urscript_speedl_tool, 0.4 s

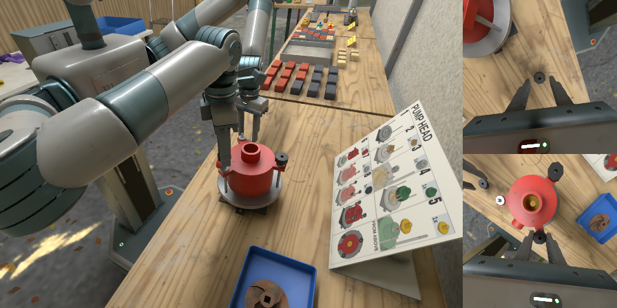R -28 393 432, 0 100 0, 18 0 -98, 32. L 50 535 703, 0 100 0, -80 0 61, 51. Base. Camera 586, -2 67 75, 100 2 0

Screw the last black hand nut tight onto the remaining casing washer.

speedl(in_tool([-0.003, 0.003, 0.002, 0.00, 0.00, 0.00]), a=5) # right
rq_move(254) # right
speedl(in_tool([0.003, -0.002, 0.000, 0.00, 0.00, 0.00]), a=5) # left
rq_move(153) # left
set_base([0.000, 0.000, 0.000])
